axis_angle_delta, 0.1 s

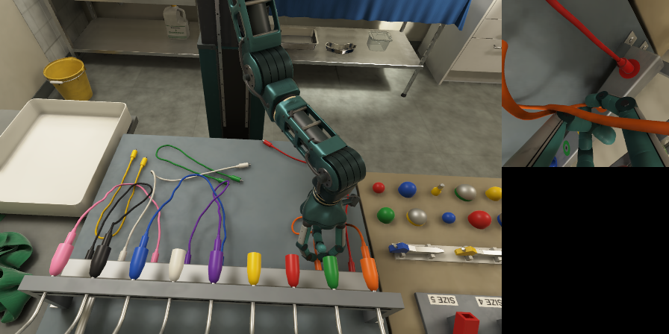R 542 226 906, 54 0 -84, 84 0 54, 16, tips 0 29 107, 8 4 147, -9 5 147. Base. Camera 779 68 1526, -61 0 -79, -3 100 3

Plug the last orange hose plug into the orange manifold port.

position: 0.3 0.0 0.2; rotation: 0.18 -0.98 -0.10 0.5; gripper: 2.0; thumb: 0.0 0.0 -0.1; index: -1.9 -1.2 -1.5; middle: 2.0 -1.2 -1.5
base: -0.1 0.0 0.0
